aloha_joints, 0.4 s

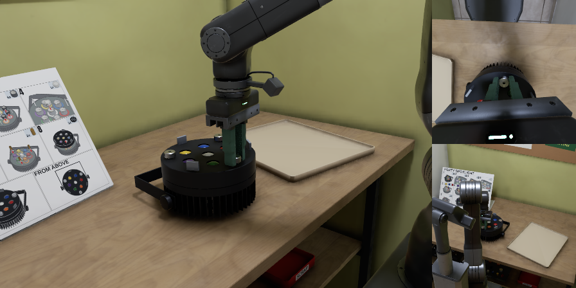R joints -26 18 100 0 62 -161, 430 109 118, 0 0 -100, -12 99 0, 21. Torso joints 401. Base. Camera -49 677 414, 64 -69 -34, -74 -67 -4
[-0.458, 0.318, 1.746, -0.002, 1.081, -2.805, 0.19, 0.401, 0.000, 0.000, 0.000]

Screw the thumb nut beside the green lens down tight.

[-0.459, 0.318, 1.745, -0.003, 1.081, -1.979, 0.00, 0.402, 0.000, 0.000, 0.000]
